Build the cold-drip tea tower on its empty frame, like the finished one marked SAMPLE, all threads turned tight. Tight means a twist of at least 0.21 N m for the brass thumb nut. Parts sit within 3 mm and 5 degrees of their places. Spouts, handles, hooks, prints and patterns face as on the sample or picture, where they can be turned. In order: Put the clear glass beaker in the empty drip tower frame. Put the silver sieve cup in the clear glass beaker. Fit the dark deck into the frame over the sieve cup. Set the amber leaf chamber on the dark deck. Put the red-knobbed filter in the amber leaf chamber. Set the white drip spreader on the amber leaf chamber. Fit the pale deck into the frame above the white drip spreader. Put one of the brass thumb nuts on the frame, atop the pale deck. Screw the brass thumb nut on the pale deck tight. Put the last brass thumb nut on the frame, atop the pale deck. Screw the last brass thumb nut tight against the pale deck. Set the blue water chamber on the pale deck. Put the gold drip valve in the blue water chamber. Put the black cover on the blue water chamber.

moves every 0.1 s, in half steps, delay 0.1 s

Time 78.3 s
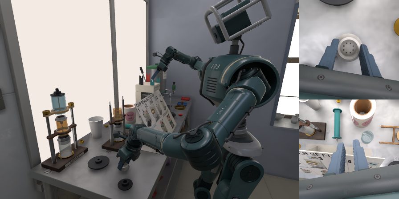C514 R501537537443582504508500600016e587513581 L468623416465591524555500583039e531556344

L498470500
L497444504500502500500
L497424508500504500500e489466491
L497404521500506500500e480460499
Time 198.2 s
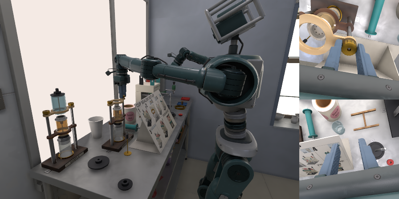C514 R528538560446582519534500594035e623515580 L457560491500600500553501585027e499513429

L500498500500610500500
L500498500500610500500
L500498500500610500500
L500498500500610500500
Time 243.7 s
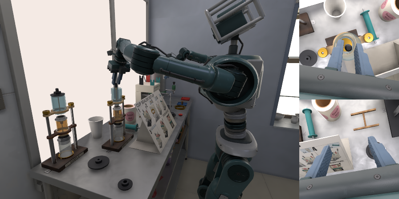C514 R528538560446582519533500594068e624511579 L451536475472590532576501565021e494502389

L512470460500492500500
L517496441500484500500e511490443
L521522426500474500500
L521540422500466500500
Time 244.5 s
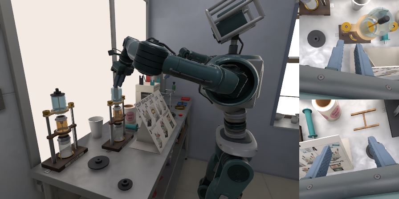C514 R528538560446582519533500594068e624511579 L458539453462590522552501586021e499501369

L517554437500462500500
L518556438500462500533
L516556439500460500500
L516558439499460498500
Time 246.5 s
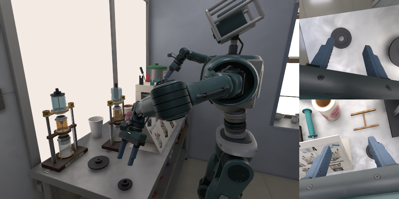C514 R528538560446582519533500594068e624511579 L474607391473590467422500562054e511527345

L502554478500492500500
L499530492
hold
hold
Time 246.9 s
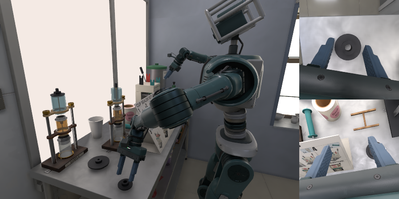C514 R528538560446582519533500594068e624511579 L474616387476590465418500557054e511530345

L500498500
hold
hold
L500508500
L501518502
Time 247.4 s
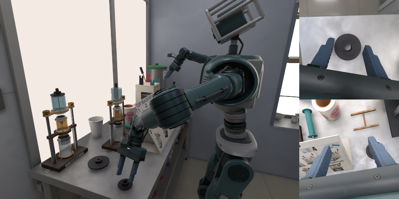C514 R528538560446582519533500594068e624511579 L474616387475590465418500558054e511530345

L501526502
L500528500500498500500e490506513
L500524500
L501516502500500500500
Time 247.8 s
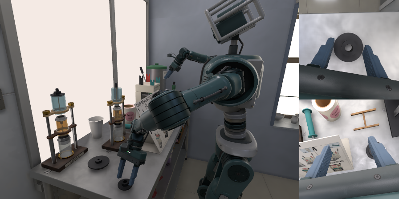C514 R528539560446582519533500594068e624511579 L475622387476590465418500557054e510532348

L500510500
hold
hold
L500502500500500500471
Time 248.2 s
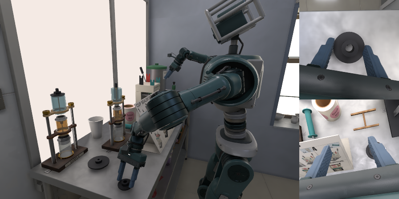C514 R528538560446582519533500594068e624511579 L475623388476590465418500557054e509532348

hold
hold
hold
hold
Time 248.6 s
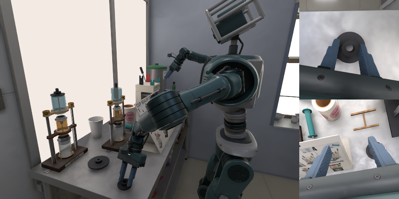C514 R528539560446582519533500594068e624511579 L474623388476590465418500557030e509532348

hold
hold
L501502497500500500494
hold
hold
L500502500
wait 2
L500488500
L500474500
L498450505500504500500
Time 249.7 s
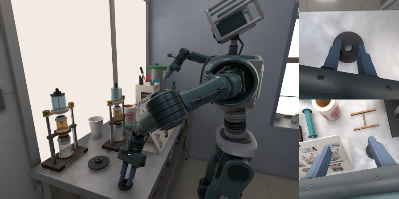C514 R528539560446582519533500594068e624511579 L475623388476590465418500557029e509532348

L497430514500508500500
L493414529500516500500
L490410539500526500500
L490414543500534500500e499466498
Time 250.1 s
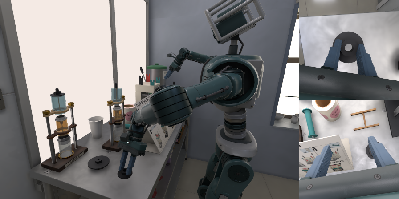C514 R528538560446582519533500594068e624511579 L474609391474591467422500562029e511527345

L490422543500538500500
L491428545500538500500
L489432546500538500500
L488432548500538500500
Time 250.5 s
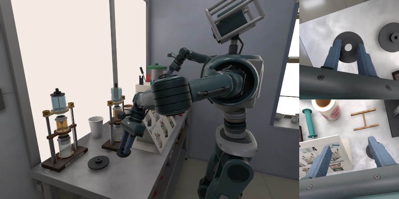C514 R528538560446582519533500594068e624511579 L472592400466591475441500580029e511521345

L490432550500536500500
L491432551500536500500
L489432552500538500500e490470517
L489432552500538500500
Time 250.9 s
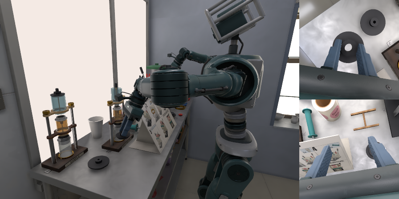C514 R528539560446582519533500594068e624511579 L469576412460591486468500595029e509515347

L490434554500538500500
L491436556500538500500
L491436556500538500500
L491434556500538500500
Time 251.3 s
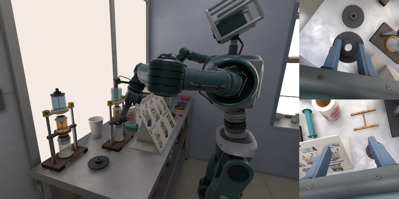C514 R528538560446582519533500594068e624511579 L467562423458591498495500600029e507510352

L491436556500538500500
L492436558501538502500e489472526
L492438558501538502500e489470531
L490438558500538500500
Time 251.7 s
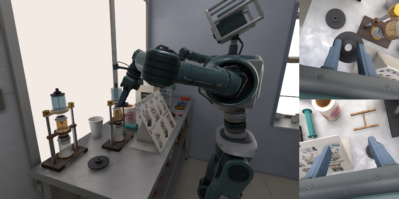C514 R528538560446582519533500594068e624511579 L465548435458590509523500597029e504504358

L490440558500536500500
L492442560500536500500
L493442561500538500500
L491442562500538500500
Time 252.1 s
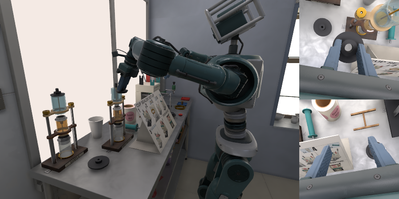C514 R528539560446582519533500594068e624511579 L464536448463591520548501588029e501499366

L490444565503538501500
L490444569503536501500
L490448576500532500500
L491466571500524500500
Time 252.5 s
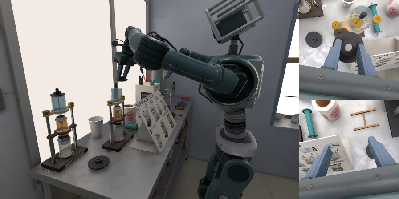C514 R528538560446582519533500594068e624511579 L462524462470591530570500572029e498495379

L492490558501514502500
L493512535501506502500
L495520515
L499516503
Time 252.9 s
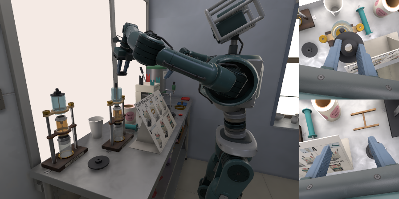C514 R528539560446582519533500594068e624511579 L460522472472591532576500565029e497495386

L500506500500500500500
hold
L500500500
hold
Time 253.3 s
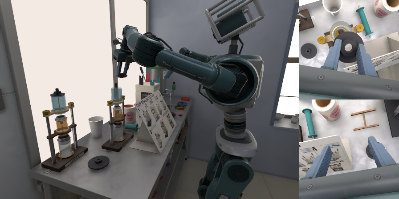C514 R528538560446582519533500594068e624511579 L460524473472590532576500565029e497496386

L490502502
L478506505
L470510510
L466516512
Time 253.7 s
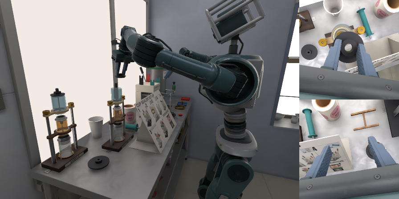C514 R528538560446582519533500594068e624511579 L457525473472591532576500565029e496496387

L470522510
L477528507501500502500
L488524503
L496518502
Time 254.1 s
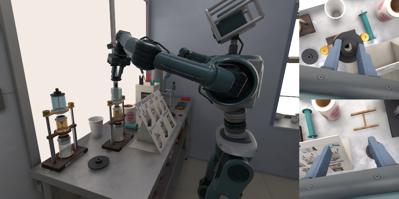C514 R528539560446582519533500594068e624511579 L451530475472590532576501565029e495499390

L500514500e501498497
L500512500
L500512500
L500516500
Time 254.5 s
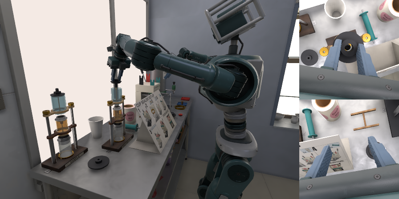C514 R528539560446582519533500594068e624511579 L451532475472590532576501565029e495499390

L499526498
L499536498
L500534500
L500526500
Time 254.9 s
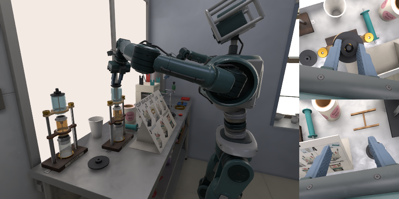C514 R528538560446582519533500594068e624511579 L451539475472590532576501565029e495502389

L500516500
L500510500
hold
hold
L500504500498500501510
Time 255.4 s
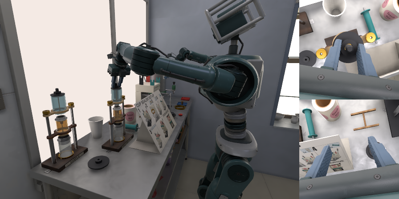C514 R528538560446582519533500594068e624511579 L451541475472590533576501565029e494503388

hold
L500502500500500500506
hold
L501496502
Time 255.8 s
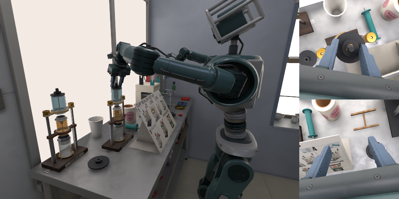C514 R528538560446582519533500594068e624511579 L451541475471590532576501565038e494503388

L501486502
L501470502500500500540
L502456499500500500540
L511452491500500500540
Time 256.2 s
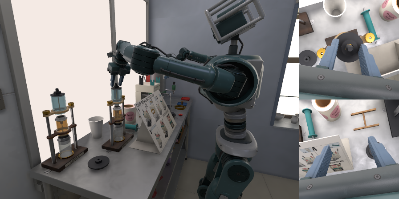C514 R528539560446582519533500594068e624511579 L451539475472590532576501565039e494502389

L530458479500500500536
L553468465
L571478453
L583486446
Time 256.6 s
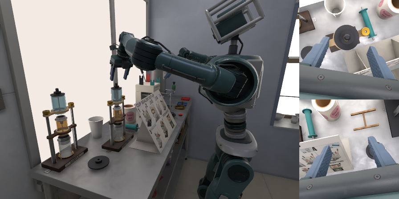C514 R528539560446582519533500594068e624511579 L459529470471590532576501565080e497498381

L586492442
L583498446e523494436
L578500448e524494444
L563502459
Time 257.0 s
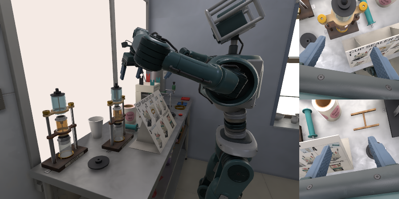C514 R528538560446582519533500594068e624511579 L477528459471590533576501565085e502497367

L542502472
L522502486
hold
L502500499
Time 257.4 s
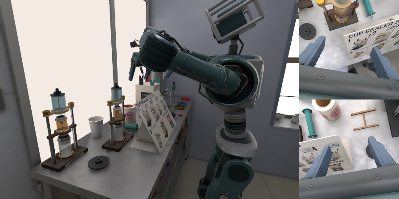C514 R528538560446582519533500594068e624511579 L484528453471590532576501565085e504497363

hold
hold
hold
hold
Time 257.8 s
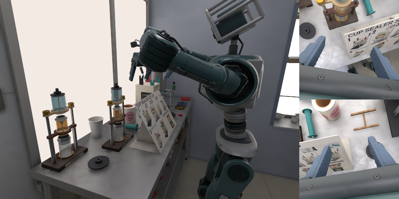C514 R528538560446582519533500594068e624511579 L485528453472590532576501565085e504497363

hold
hold
hold
hold
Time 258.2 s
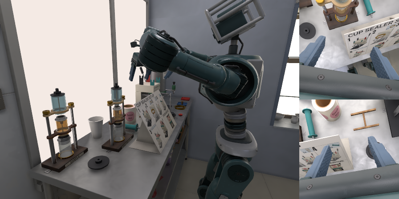C514 R528538560446582519533500594068e624511579 L485528453472590532576501565085e504497363

done
